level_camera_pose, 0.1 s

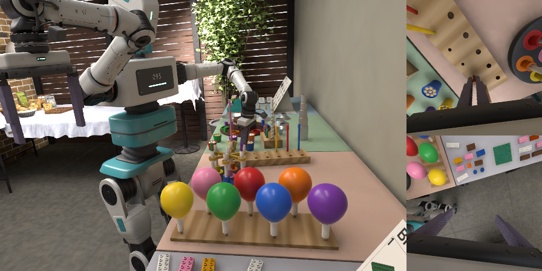R -352 140 611, 0 100 0, -56 0 -83, 128. L 162 480 1327, -15 98 10, -52 1 -85, 10. Base. Camera 550, -2 29 96, 100 8 0
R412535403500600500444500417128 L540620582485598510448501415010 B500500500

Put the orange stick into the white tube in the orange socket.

L541614582485598510448501415000
